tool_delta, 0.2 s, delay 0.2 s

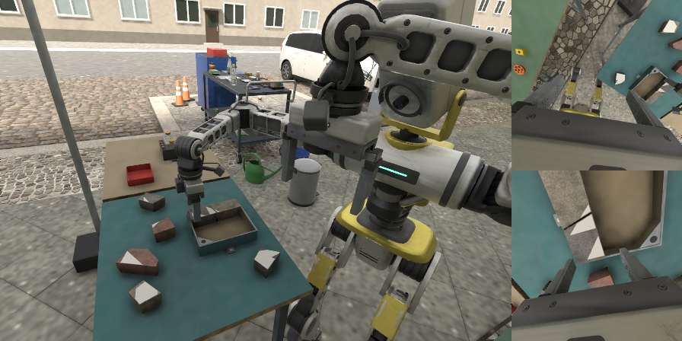R -169 504 652, 0 100 0, 41 0 -91, 78. L 107 209 335, 0 100 0, -73 0 68, 110. Base. Camera 582, 2 48 88, 100 -5 0

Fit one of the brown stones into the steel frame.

R415550500499500527500 L500500500 B500500500
